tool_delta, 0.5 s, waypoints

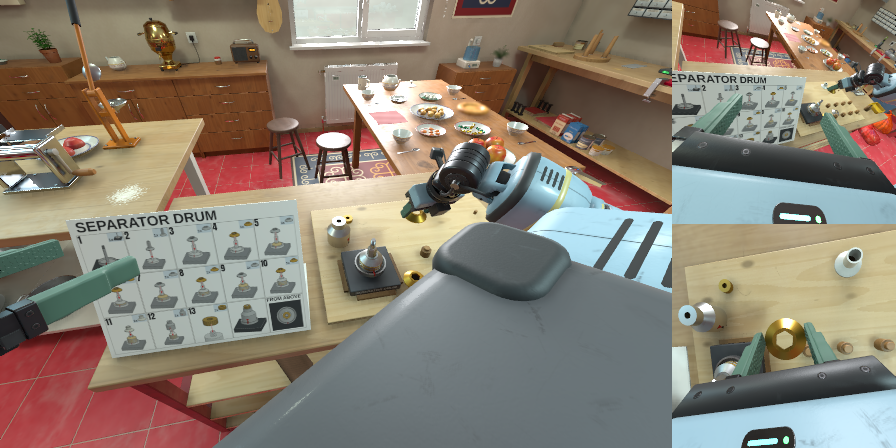R 208 435 502, -13 88 45, 96 0 28, 55. L -260 208 162, 32 38 87, 95 -12 -29, 110. Base. Head -38 44. Camera 584, 0 69 72, 100 0 0

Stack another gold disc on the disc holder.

R459358455509499484490 L500500500 B500500500
